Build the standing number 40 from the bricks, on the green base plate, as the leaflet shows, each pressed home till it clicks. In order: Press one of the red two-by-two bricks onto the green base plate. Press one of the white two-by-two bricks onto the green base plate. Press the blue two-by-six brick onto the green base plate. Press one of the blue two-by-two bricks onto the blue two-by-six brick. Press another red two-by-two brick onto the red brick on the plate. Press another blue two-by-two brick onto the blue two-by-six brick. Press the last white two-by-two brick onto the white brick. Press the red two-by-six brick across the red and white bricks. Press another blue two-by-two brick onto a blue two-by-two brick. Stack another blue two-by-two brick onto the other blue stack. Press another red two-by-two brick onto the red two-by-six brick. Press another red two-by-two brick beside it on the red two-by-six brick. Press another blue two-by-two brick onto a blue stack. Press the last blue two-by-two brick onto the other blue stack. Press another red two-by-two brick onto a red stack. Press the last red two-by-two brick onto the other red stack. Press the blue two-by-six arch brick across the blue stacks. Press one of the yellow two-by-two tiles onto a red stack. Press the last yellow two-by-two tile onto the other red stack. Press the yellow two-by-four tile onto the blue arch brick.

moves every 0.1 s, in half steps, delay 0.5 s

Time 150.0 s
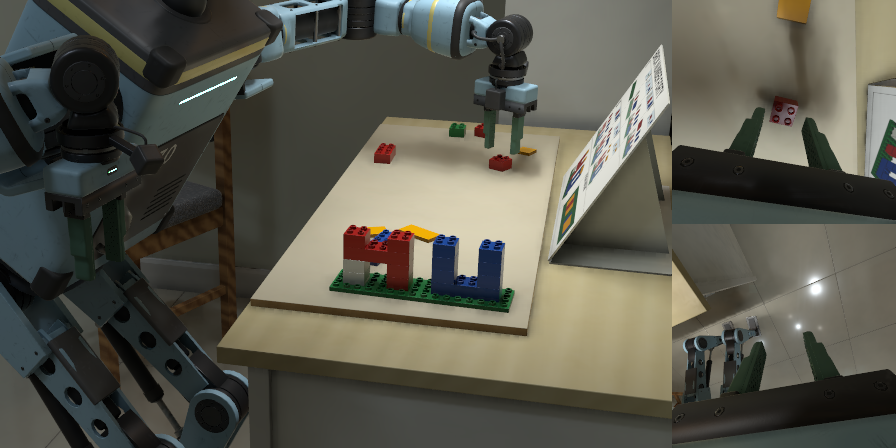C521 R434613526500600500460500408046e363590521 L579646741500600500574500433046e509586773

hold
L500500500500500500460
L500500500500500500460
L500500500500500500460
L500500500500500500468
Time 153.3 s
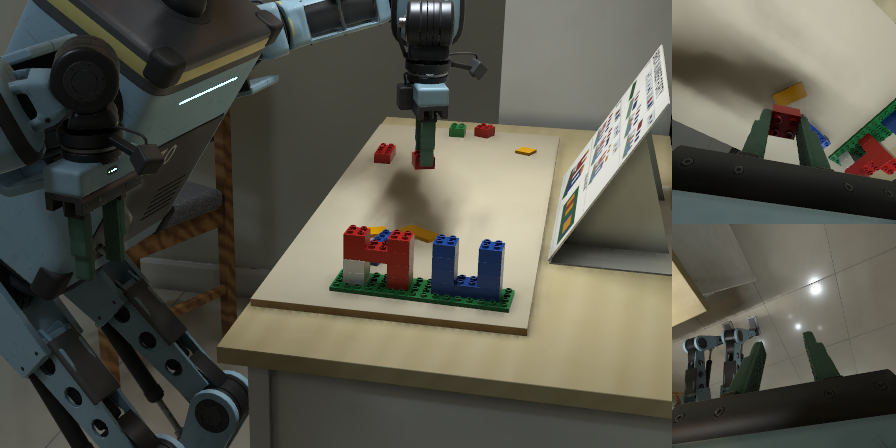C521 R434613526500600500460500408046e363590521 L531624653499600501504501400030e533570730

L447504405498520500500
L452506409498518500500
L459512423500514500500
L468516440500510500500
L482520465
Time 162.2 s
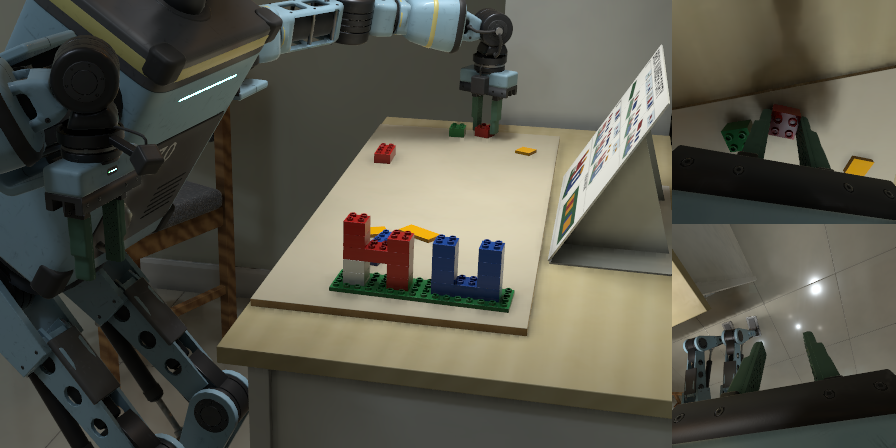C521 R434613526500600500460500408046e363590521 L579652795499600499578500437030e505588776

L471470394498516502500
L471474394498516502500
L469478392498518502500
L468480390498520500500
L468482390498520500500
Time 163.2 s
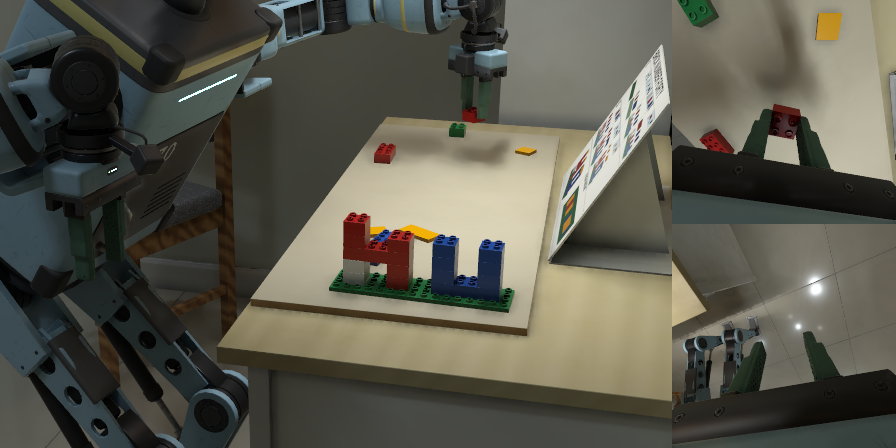C521 R434613526500600500460500408046e363590521 L565632749500600500559500419030e496586782

L468492390500522500500
L469490392500522500500
L469490392498522502500
L469490392498522500500e554482438
L468492390500522500500e555478430
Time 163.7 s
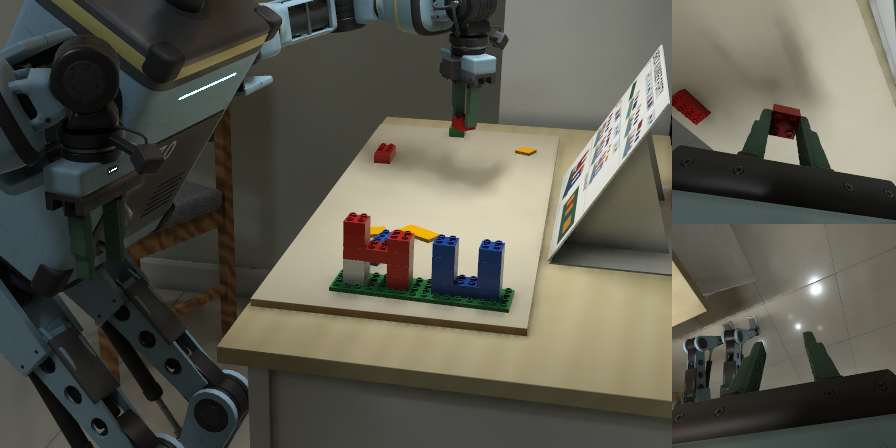C521 R434613526500600500460500408046e363590521 L556628720500600500541500409030e506583775

L468494390500522500500e555480422
L469494392500522500500e551482418
L469494392498522500500
L469496392498522500500
L469496392498520500500
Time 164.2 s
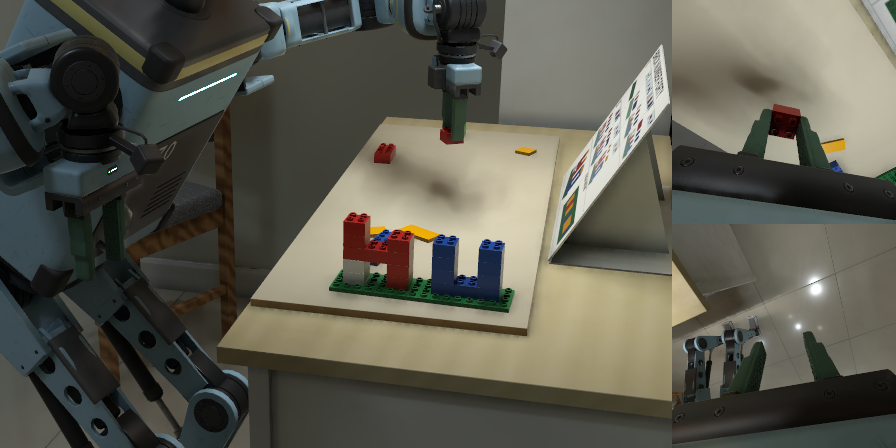C521 R434613526500600500460500408046e363590521 L547625691500600500522500402030e520579760

L469496392500520500500e529484400
L469498392500520500500
L469498392500518500500
L469500392498518500500
L469502392498516500500
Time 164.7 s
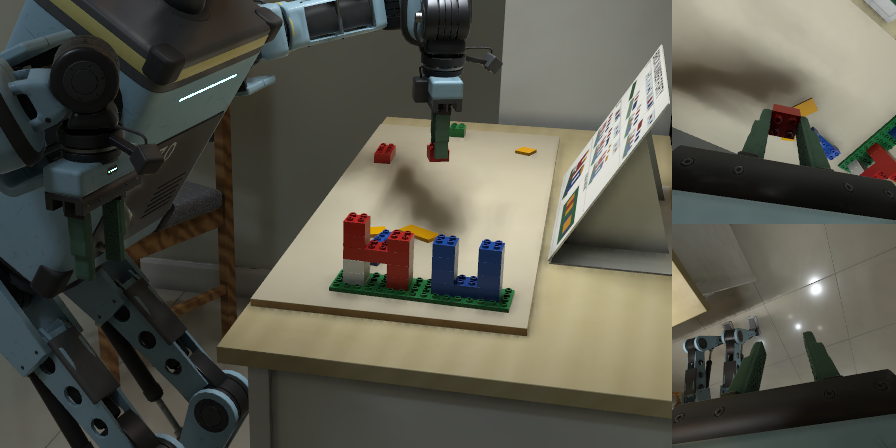C521 R434613526500600500460500408046e364590521 L538624661499600500501500400030e533575735

L469502392498516500500e493494392
L469504396500516498500
L471508402500514498500
L476512417498510500500
L482514437498506500500
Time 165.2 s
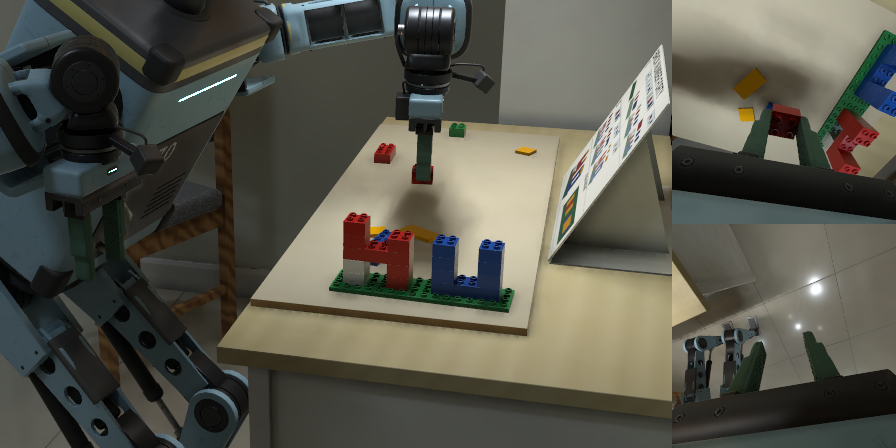C521 R434613526500600500460500408046e364590521 L530624632499600501484500401030e536573705

L489520463498504498500
L497522484
L500514496500502500500
hold
L500500500500500500500
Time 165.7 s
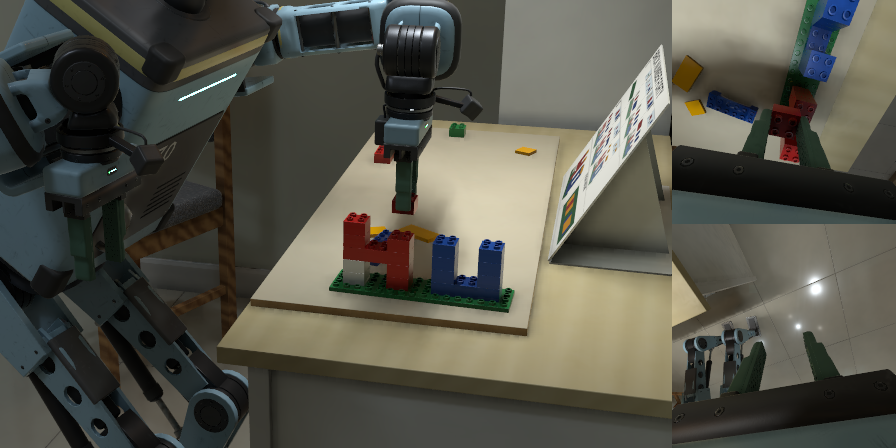C521 R434613526500600500460500408046e364590521 L522626606499600501472500404030e531574681

hold
hold
L500504502
L500508502500498500500
L500510502
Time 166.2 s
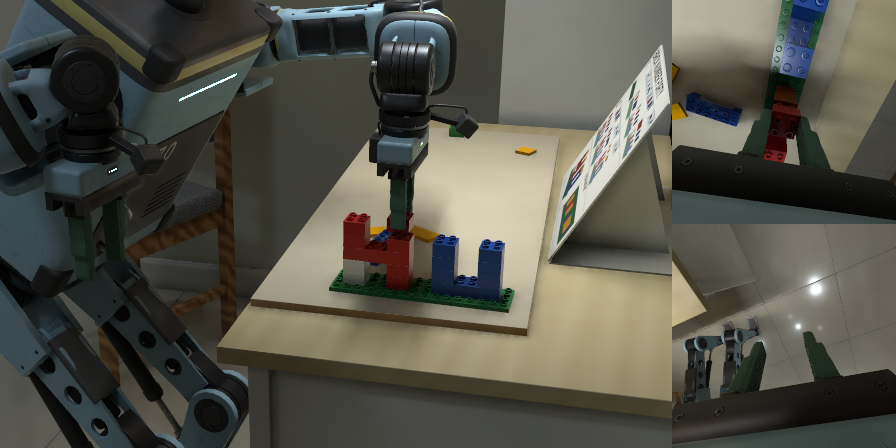C521 R434613526500600500460500408046e364590521 L521629603500600500470500404030e531576679

L502508500
L504506500
L504506498
L502510500
L500516500
L500520500
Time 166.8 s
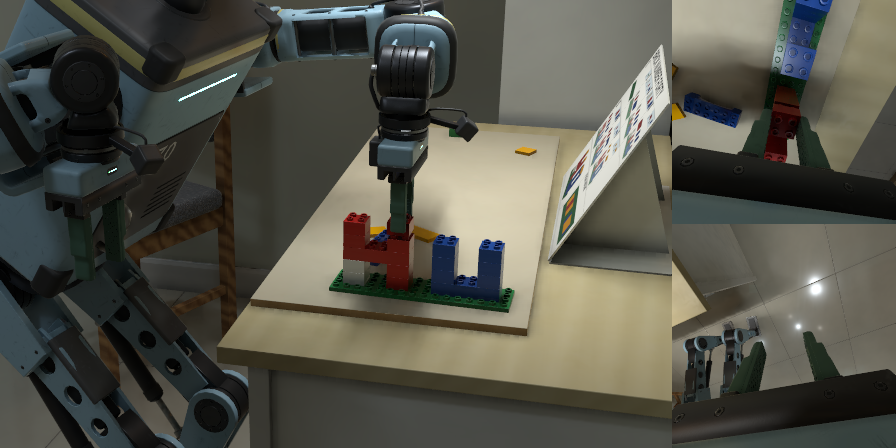C521 R434613526500600500460500408046e364590521 L521631603500600500471500404030e531576680

L500522500
hold
hold
hold
L500510500
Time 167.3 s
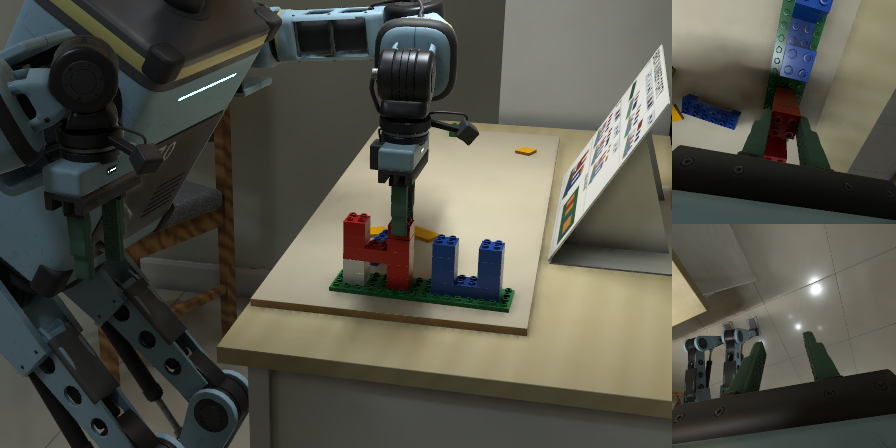C521 R434613526500600500460500408046e364590521 L521632603500600500471500404030e531577679

L500502500500500500516
L500500500
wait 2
R504500502 L500496502
R521500515500504500500 L502476506500498500500
R542500529500510500500 L507456514500496500500
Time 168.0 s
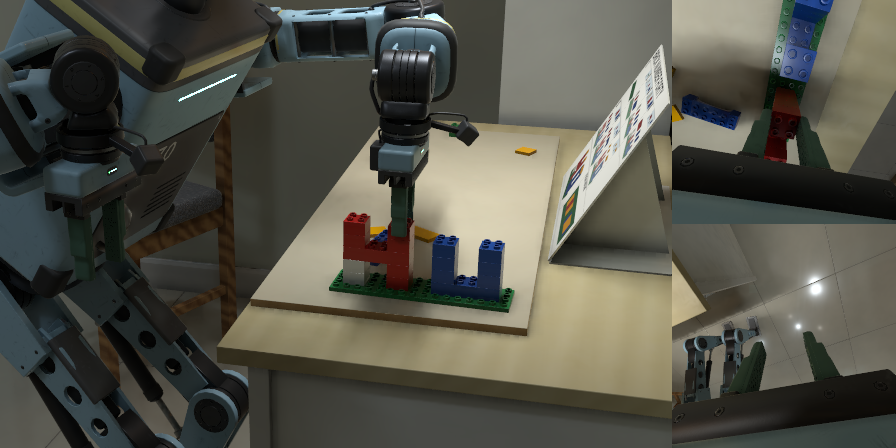C521 R434613526500600500460500408046e363590521 L521632603500600500471500404044e531577679

R565500546500518500500 L521456545500492500500
R580500559500526500500 L535468578500488500500e520476581
R587500570500530500500 L545478599500486500500
R587502572500532500500 L547488603500484500500
R585502574500534500500 L547494603500482502500
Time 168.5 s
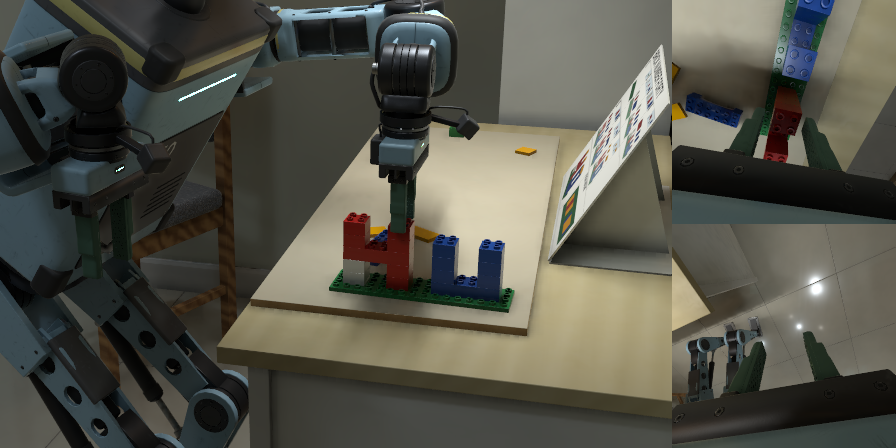C521 R439613529500600500457500410046e368588519 L522627604500600500473500404046e531575681

R583504577500536500500 L545498603500480502500
R580504579500538498500e615466504 L545500603500480500500
R576506581500540498500e611466513 L547500603502480500500e489502599
R570506579500540498500e608470521 L545502603502478500500e482500593
R568508580500540498500e606476529 L545504603502478500500
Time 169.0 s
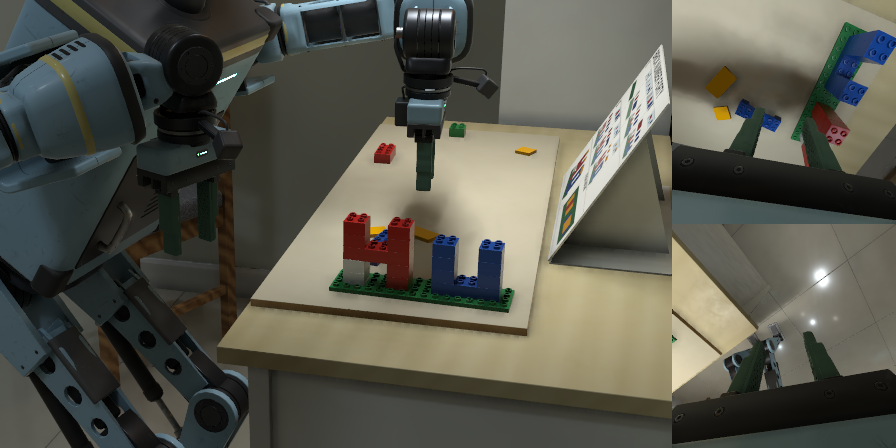C521 R462614547499600500434500425046e396578512 L533621629500600500486500401046e536572706

R564510582500540500500e603478535 L545506603500478500500
R562510584500540500500e599478543 L547508603500476500500
R558512584500540498500e594482550 L547508603502476500500
R556514586500538498500e590484556 L545508603502476500500
R554516589500538498500e586488560 L545508601500476500500
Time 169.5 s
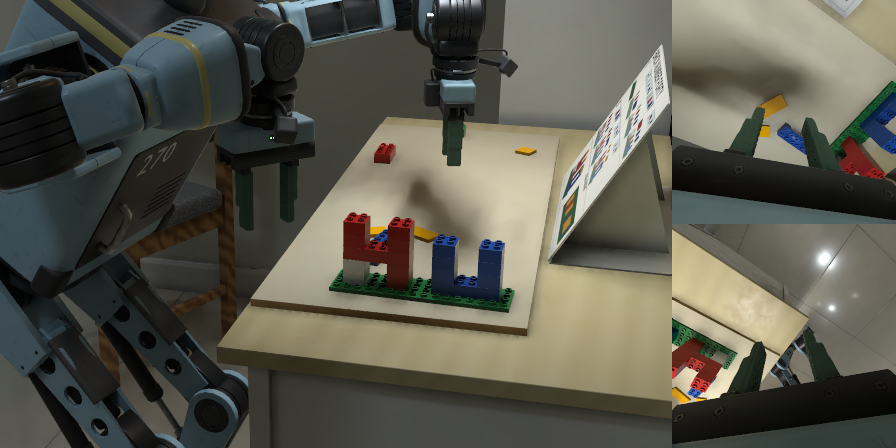C521 R482616569500600500411500454046e427570516 L546622657500600500506500400046e533574733

R552518593500540498500e583492567 L547512603500476500500
R549522595500540500500e577494571 L547514603500476500500
R547526597500538500500e573498577 L545512603500476500500
R545530597500536498500e568502582 L545512603502476500500
R541536597500534498500e562508584 L545516603502476500500
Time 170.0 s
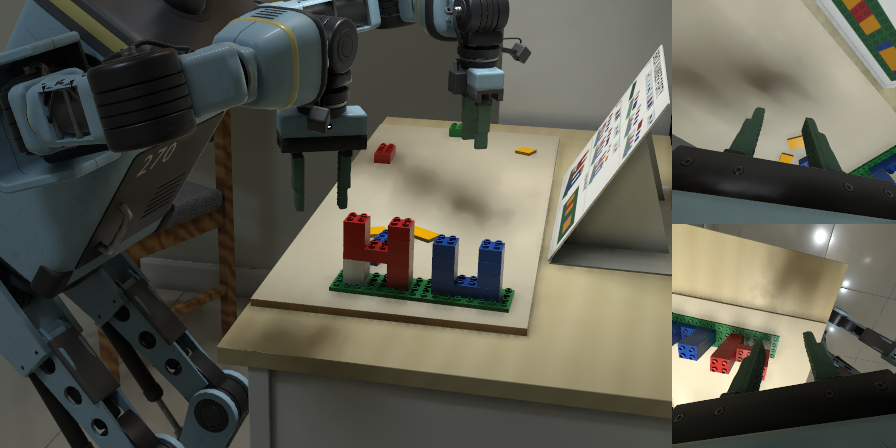C521 R497619593500600500401500489046e453565530 L559624685500600500528500404046e524577754

R536544594502532498500e556516584 L545516601500476500500
R532552586502530498500 L545516601500478500500
R525556566500524498500 L545520601502478500500
R517558545500518498500 L545520601502478498500
R508550524502512500500 L545522601502480498500
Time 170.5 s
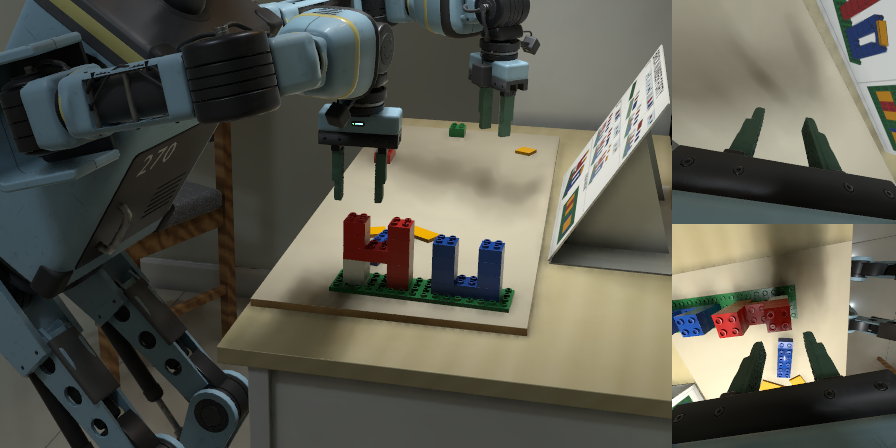C521 R510627620499600499403500524046e473565552 L571628713499600500549500413046e516581766

R503538510502508500500 L545524599500482498500
R502520502 L543528595500484500500
L540532591502484500500
R500500500 L535534578502486498500
L528534560502490498500
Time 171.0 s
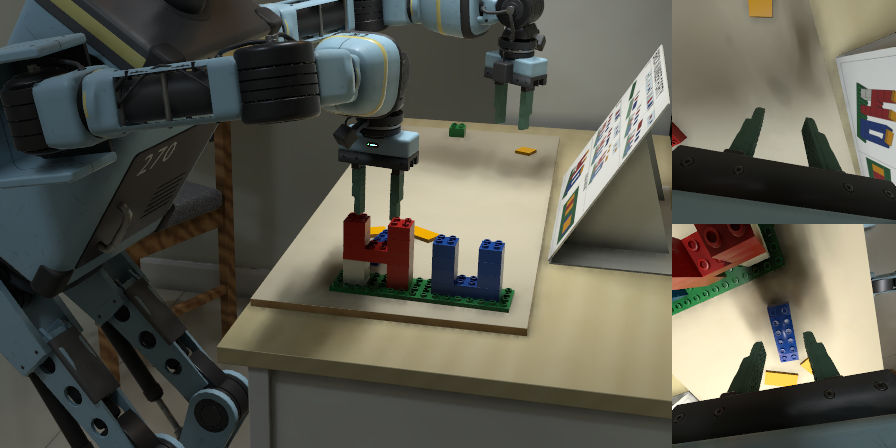C521 R515641636500600500410500543046e482572567 L584633740499600500566500425046e512583769

L519534539502494498500
L511530519502496500500
L507516508500498500500
hold
hold
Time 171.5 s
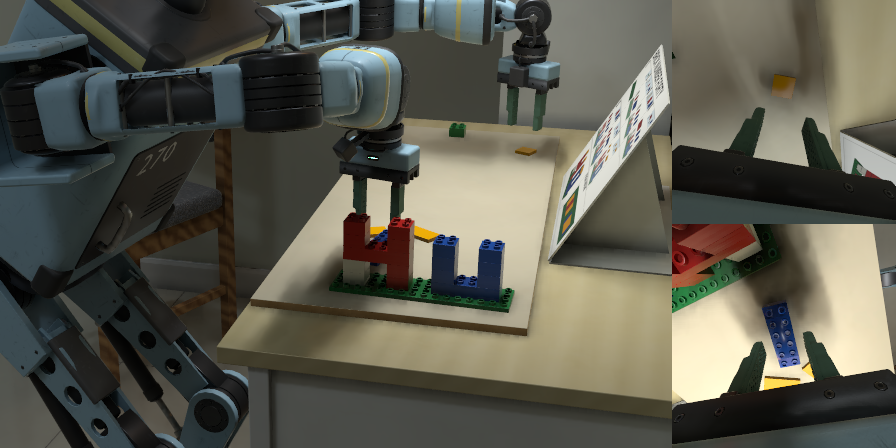C521 R515644636500600500411500545046e482574567 L594642763499600500576500435046e517586765

hold
R504516504
R508532505
R506538506500498500500 L500502500
R502532502
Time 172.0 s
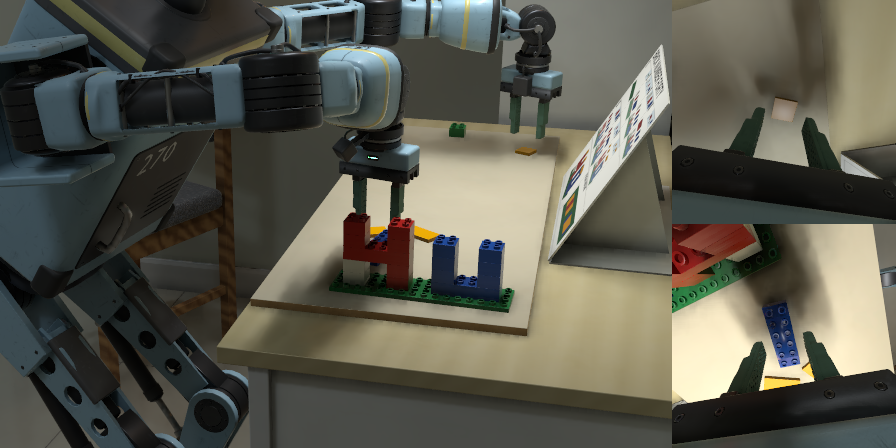C521 R515644636500600500411500545046e482574567 L595646766499600500577500436046e518587763

R500524500 L500500500
R500518500
hold
hold
R500500500500500498460
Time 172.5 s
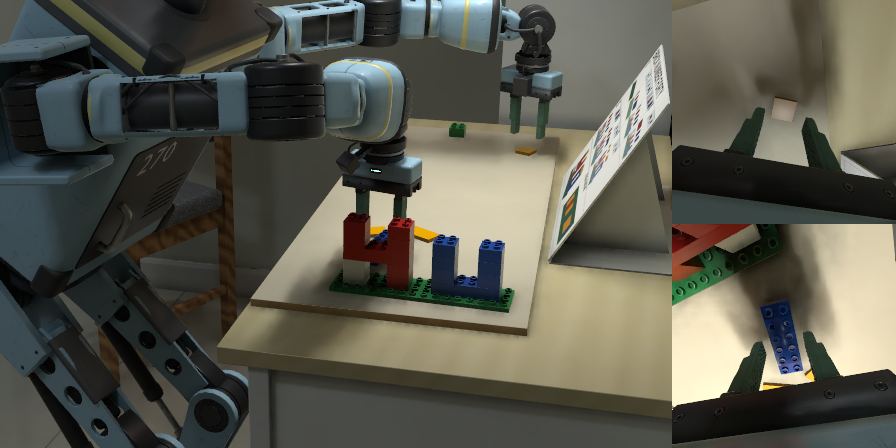C521 R517651637500600500410500544046e483578569 L595646766500600500577500436046e518587763

R500500500500500500460
R500500500500500500460
R500500500500500500469
hold
hold
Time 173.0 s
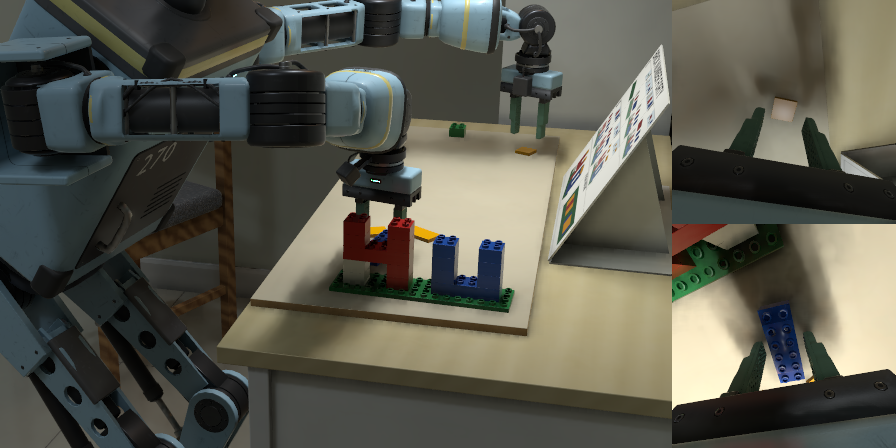C521 R517653637501600500410500544042e483579569 L595646766500600500577500436046e518587763

R500478498500494500500
R502456496500484500500
R505444492500474500500
R509448487500466500500
R515452483500464500500
R515458479500464502500e491480487
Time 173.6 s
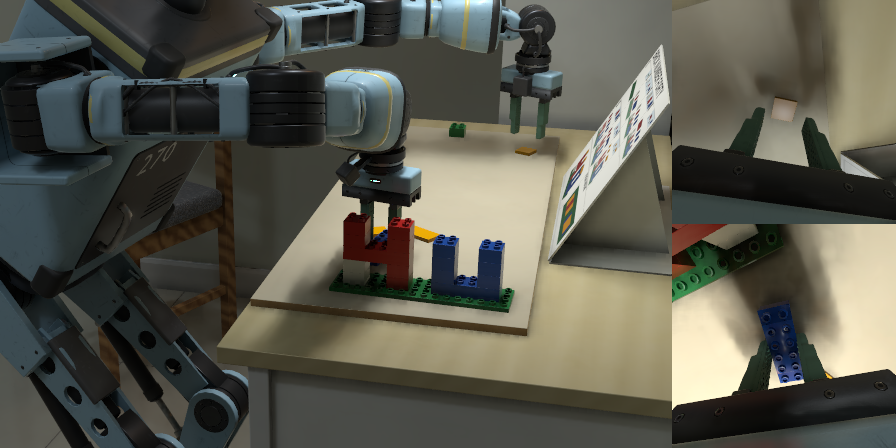C521 R516653637500600500410500543030e483578569 L595646766500600500577500436046e518587763

R516462475500462500500e491480487
R518468475500462500500
R518472475500464500500
R518474473500464500500
R520478473500464500500
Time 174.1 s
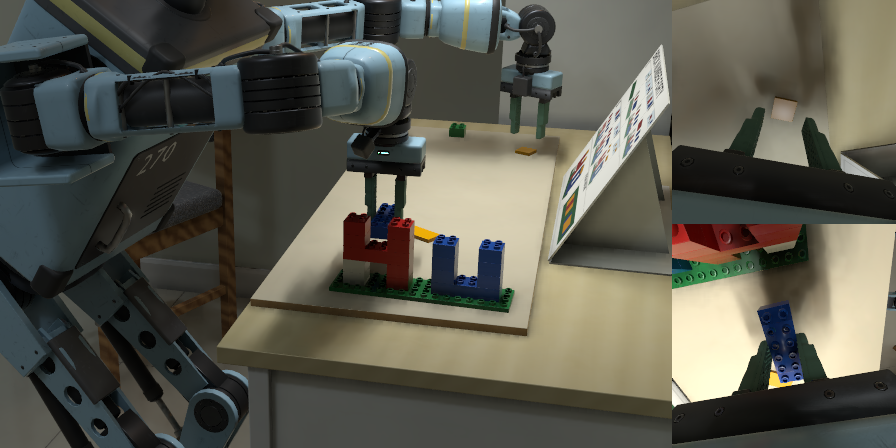C521 R519639634501600501401500517030e481572566 L595646766500600500577500436046e518587763

R520480471500464500500
R520482471500464500500
R520482471500462500500
R520484471500462500500
R520486471500464500500
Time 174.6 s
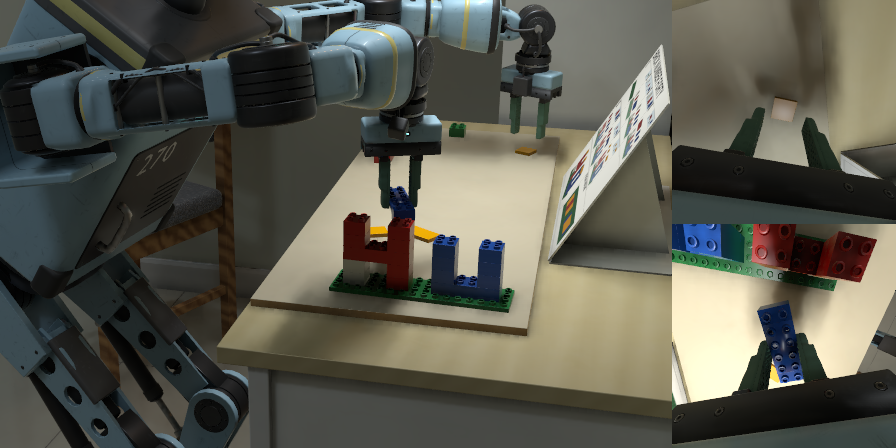C521 R524631626501600501402501482030e479570562 L595646766500600500577500436046e518587763

R522488468498464500500
R524488468498462500500
R524490466500464500500
R524490466500464500500
R524492464500464500500
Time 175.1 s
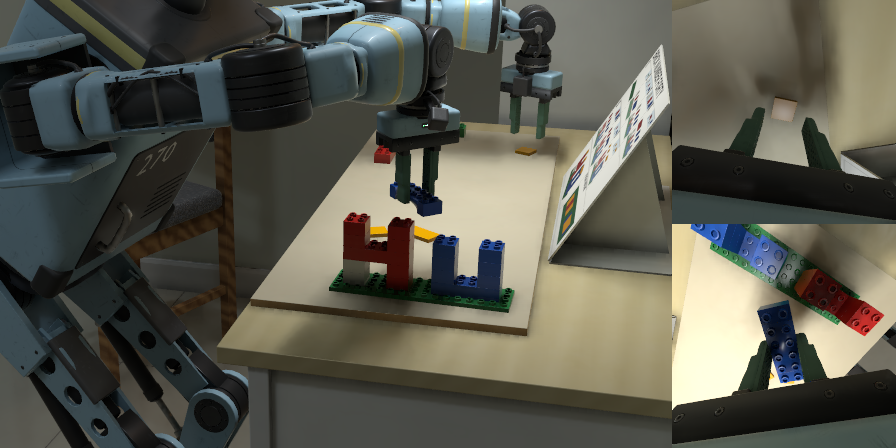C521 R529626618500600501414501450030e478570559 L595646766500600500577500436046e518587763

R526494464500464500500
R527498460500462500500
R529502458500462500500
R529510458500466500500
R527518462500470500500
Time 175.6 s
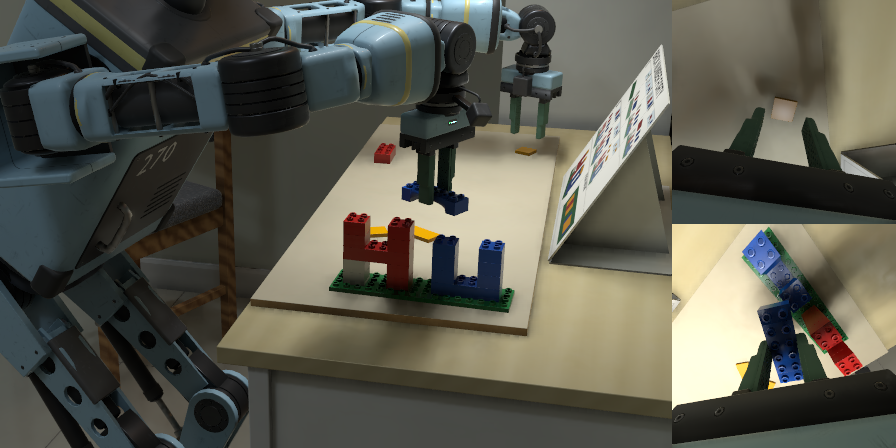C521 R536623609500600500436500423030e477571558 L595646766500600500577500436046e518587763

R516524477500480500500
R505524492500490500500
R502514498
hold
R500500502
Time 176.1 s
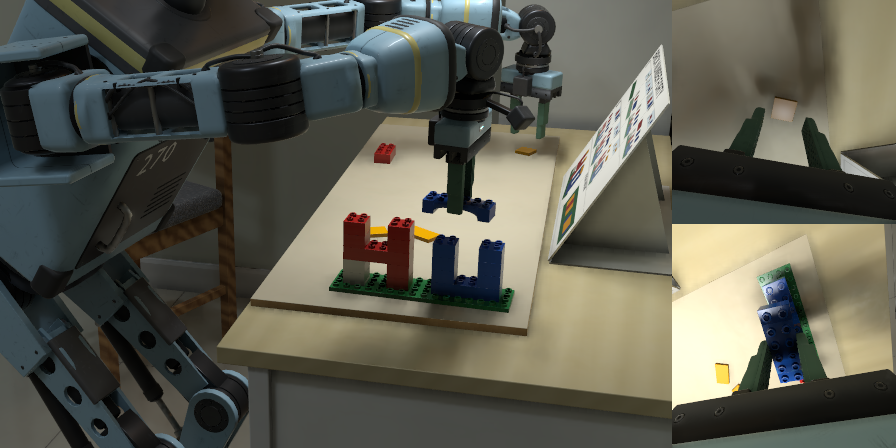C521 R543624598500600500465500406030e478574557 L595646766500600500577500436046e518587763

hold
hold
hold
R502508502
R502514504e502500504
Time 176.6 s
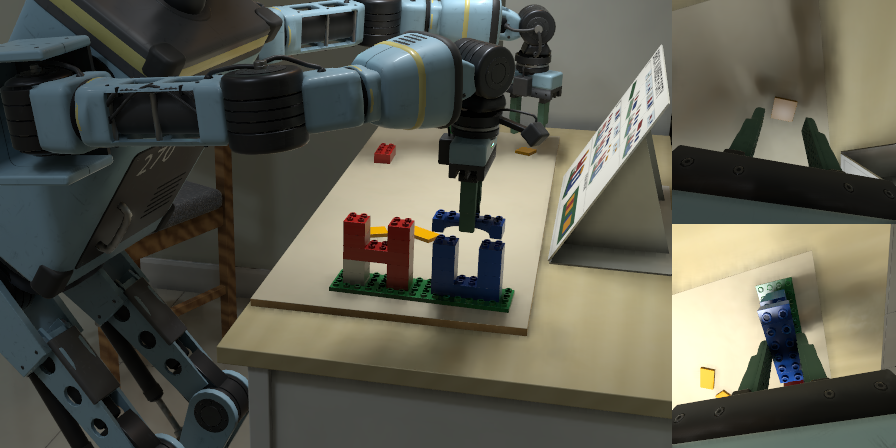C521 R545628596500600500471500404030e478576557 L595646766500600500577500436046e518587763

R502514502
R500510500500500498500
R500510500
R500510500
R502506500
R504506498
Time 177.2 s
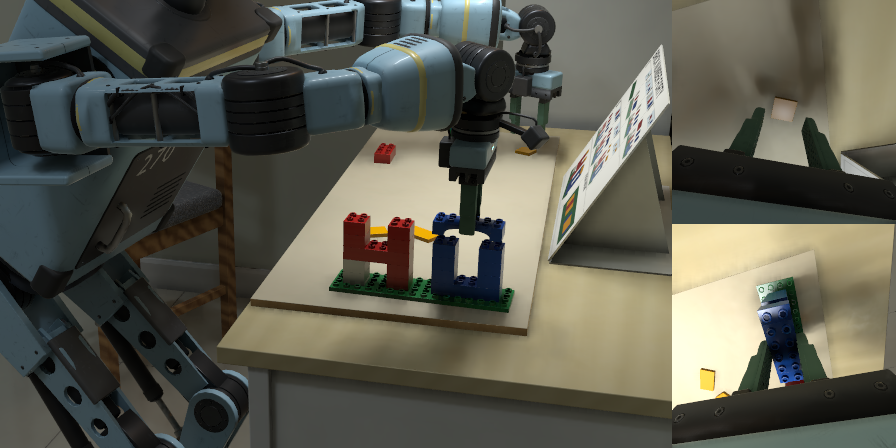C521 R545630597500600500471500404030e478576558 L595646766500600500577500436046e518588763

R502514498
R500520500
R500526500
R500526500
R500528500
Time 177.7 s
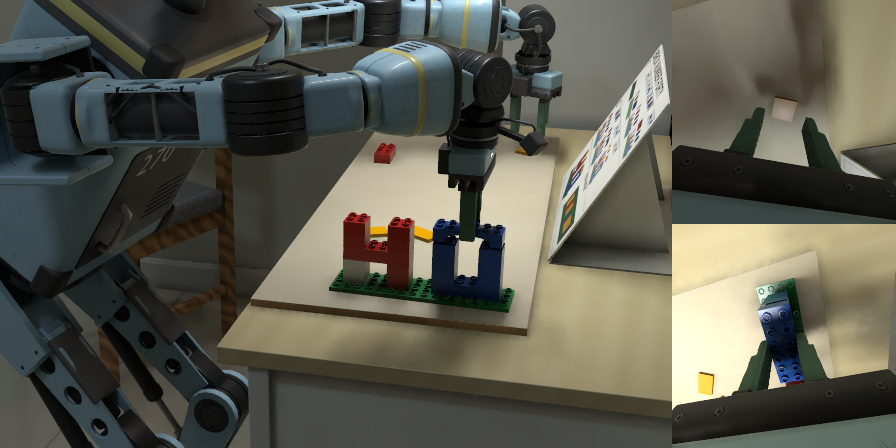C521 R545632597501600500471500404030e478577557 L595646766500600500577500436046e518587763

hold
hold
R500514500 L504522498
R500502500500500500500 L504538498500498500500e506504496
R500500500 L502538498
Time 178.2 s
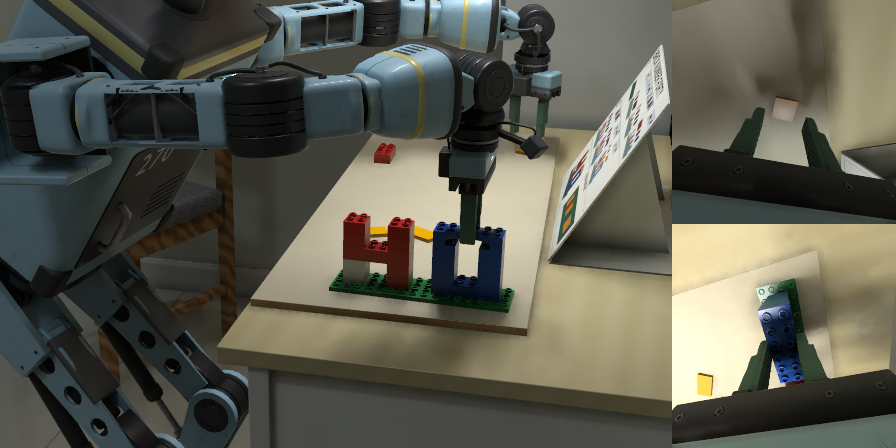C521 R545633597501600500472500404030e478578557 L595646766500600500577500436046e518587763

L500526500
L500518500
L500510500
hold
hold
R500500500500500500516 L500500500500500500460
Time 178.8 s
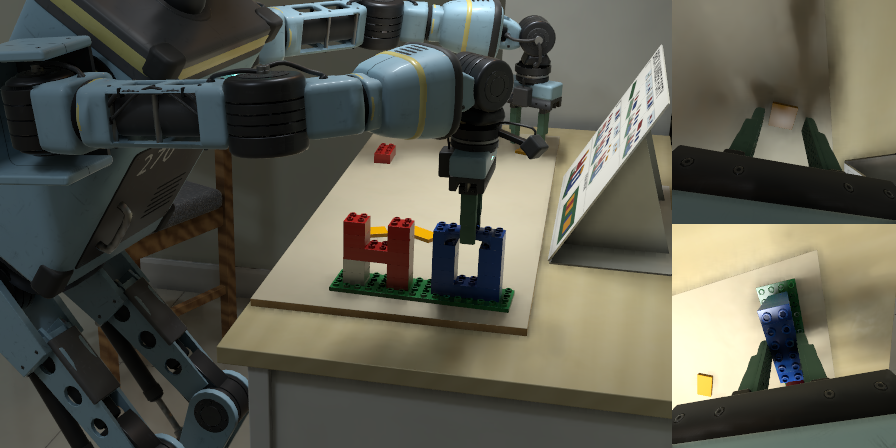C521 R545633597501600500472500404030e478577557 L595652765500600500577500437046e519589762

L500500500500500500460
L500500500500500500460
L500500500500500500469
hold
hold
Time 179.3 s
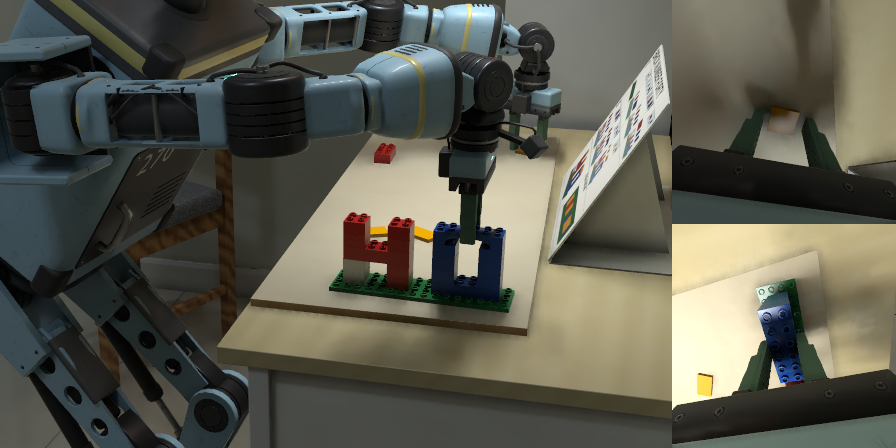C521 R546633597501600500472500404030e478577557 L595654765500600500577500437046e519589762

R494478494 L498478496500502500500
R483458487 L493454486500504500500
R460450471 L479438463498508500500
R437458454 L466438438498512500500
R422464443 L457446421500514502500
R416474440500502500500 L452454413500516502500
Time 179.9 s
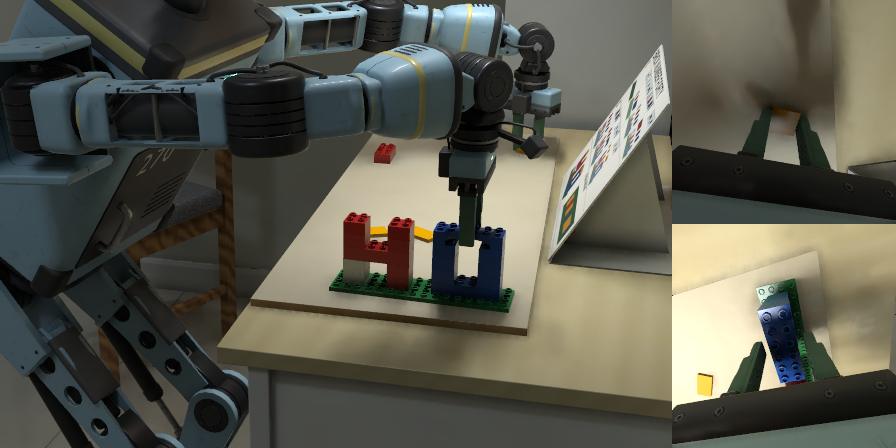C521 R545632597501600500472500404046e478577556 L595654765500600500577500437031e519589763

R414482440 L450464409500518502500
R410486440e421488429 L450470407498518502500
R410488440500502502500 L447472405498520502500
R410490440 L447474405498520500500
R410492440 L447478403498520500500e508488493
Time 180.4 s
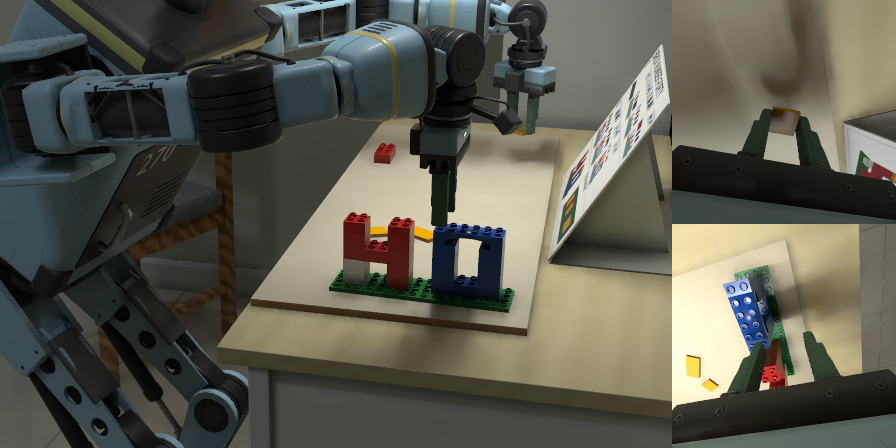C521 R531621586502600500471500404046e465571539 L587639751500600500571500429031e512584770

R410494442 L447482403500522502500e515486487
R410496442500502502500 L447482403500524502500e521488479
R408500442 L447484403500522502500
R408498442 L447484403498522500500
R408498444500502502500 L445486403498524500500
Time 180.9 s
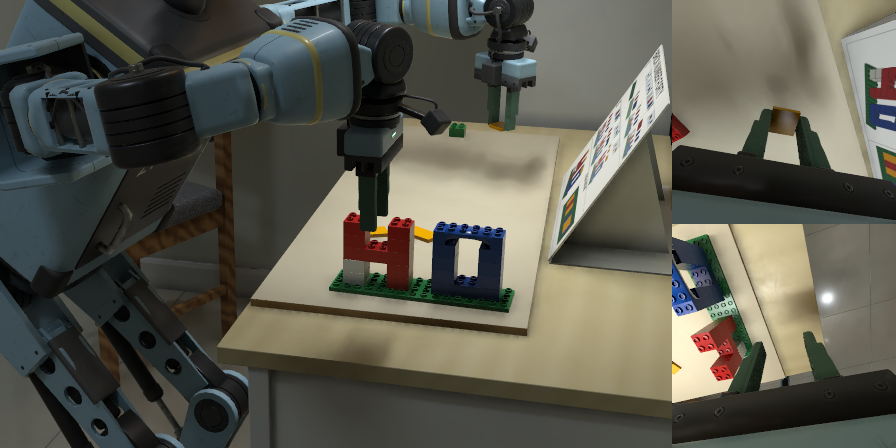C521 R507617570502600500470500405046e442570521 L573630726500600500557499418031e511583771

R410498446 L447486403500524502500
R410498446 L447488403500524502500
R408500446 L447490403500524500500
R406502446500502502500 L445490403500524500500
R406502448 L445490405498522500500
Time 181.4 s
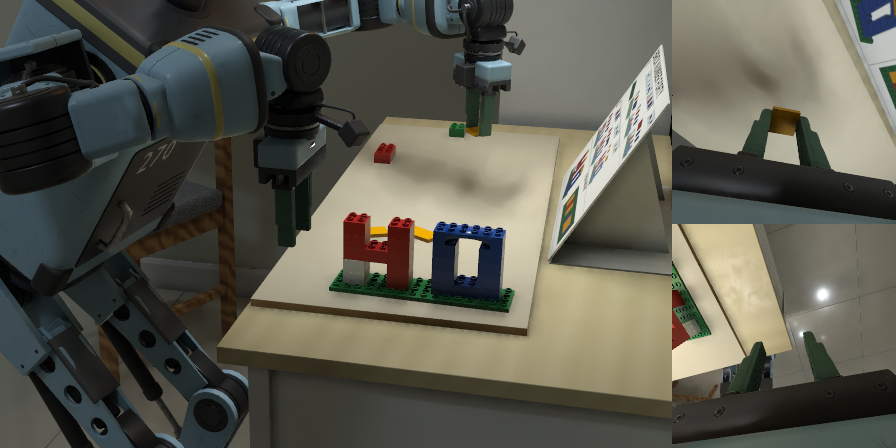C521 R482616554501600500469500405046e414574512 L559626700500600500538500408031e517581764

R408502448e439518512 L447492405498522500500e531464426
R415502454e406536530 L447494403500522500500e531458418
R421504457e414536534 L447492403500522500500e528474410
R436502466e434530531 L445494403498522502500e524486408
R454502475 L447496403498520502500
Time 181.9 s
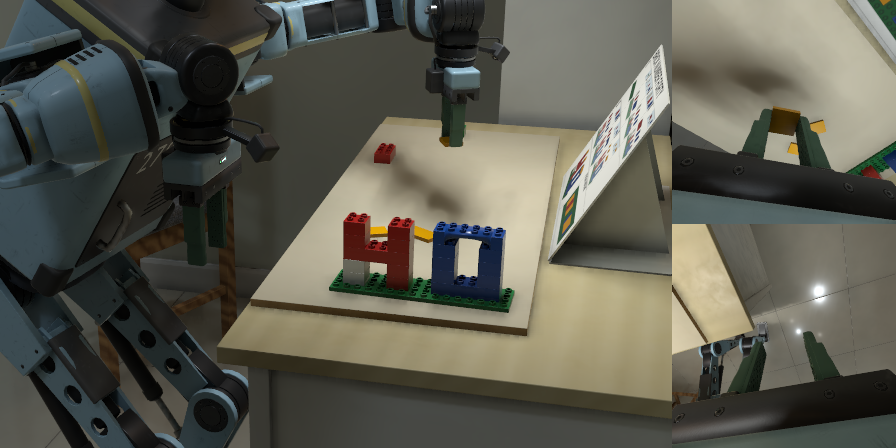C521 R457616539501600500467500405046e383582513 L544622674500600500516501401031e528578747

R475502486 L447498403500520500500
L447498403500520500500
L447498403498518500500
L447500405498516500500e491490396
R500500500 L448504409500516500500e485490403
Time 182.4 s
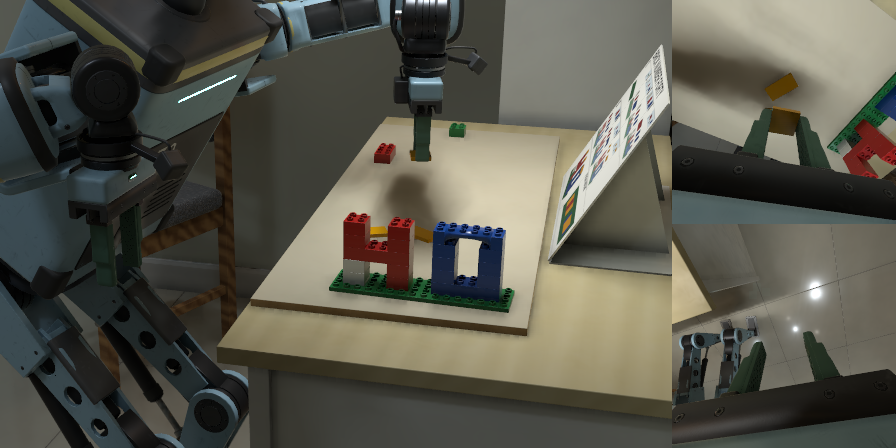C521 R436616528501600500467500406046e363590521 L529621648499600500496500400031e535571722

R500500500502502500500 L452506415500514500500
L461512426498512500500
R500500500500500500500 L468514442498508498500
L482520467
L493522486500502500500
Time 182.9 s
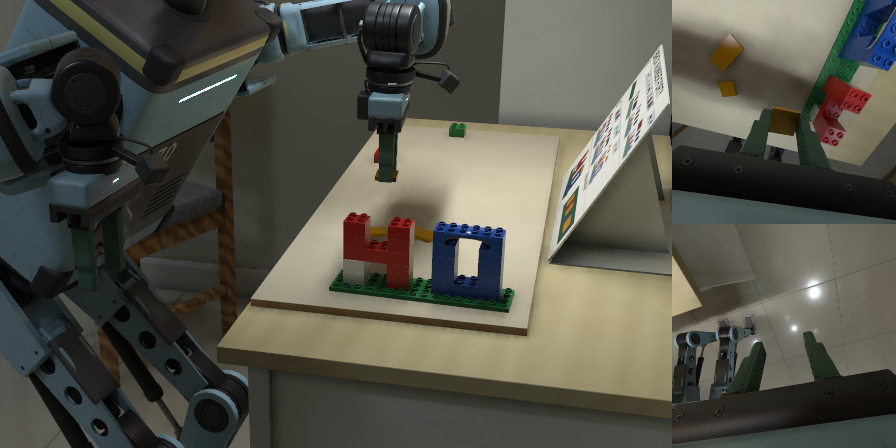C521 R434617527500600499467500406046e362590522 L514621622499600501479501402031e534569694

L500514498
hold
L500500502
hold
hold
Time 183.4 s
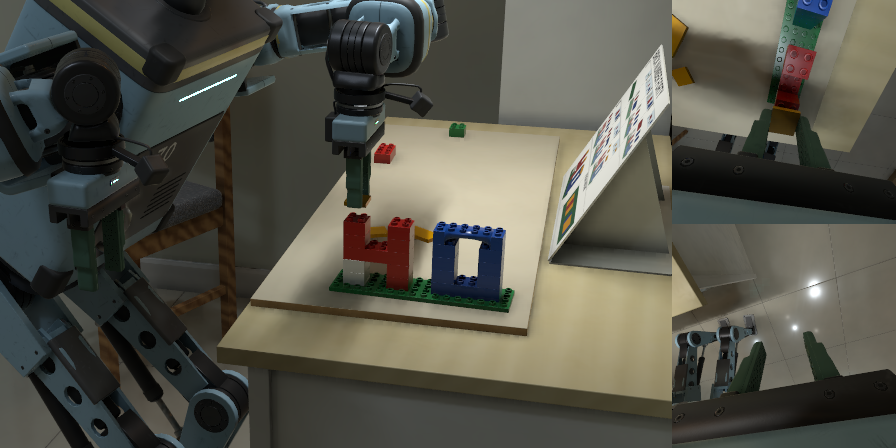C521 R434617526500600500467500406046e362590522 L506625607500600501472501404031e531572680

L500500500
L500504500
L500508500
L502512500
L502510500
L500508500498500500500
L496504500
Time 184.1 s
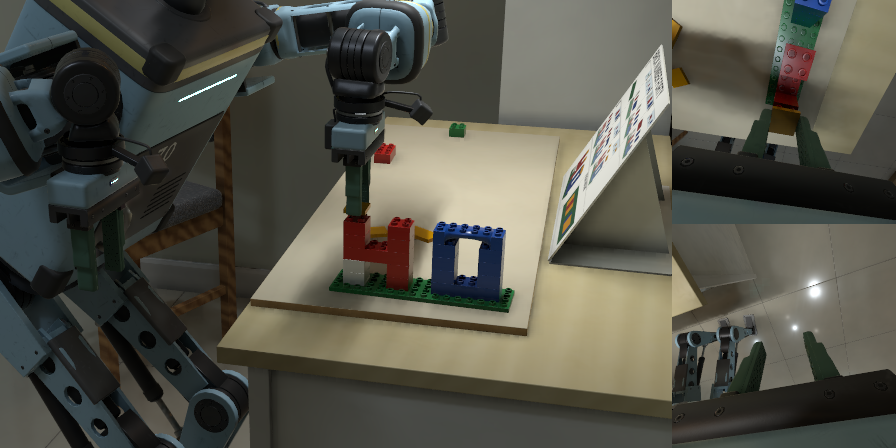C521 R434617526500600500467500406046e362590522 L506626607500600501471501404031e531572680

L494508502
L498514500
L500518500
L500522500
L500520500
